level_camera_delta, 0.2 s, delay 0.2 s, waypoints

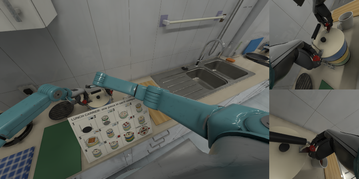R -175 498 477, 0 100 0, 8 0 100, 20, tips 13 29 124, 24 63 125, 6 64 125. L -332 499 389, 0 100 0, -17 0 -99, 20, tips 17 -30 124, 24 -65 125, 6 -64 125. Base. Head -26 45. Camera 683, 0 70 71, 100 0 0

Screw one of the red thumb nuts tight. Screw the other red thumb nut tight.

R500499500500447500505t500497500i500503500m500503500 L500500500499458500505t500503500i500497500m500497500 B500500500 E504500
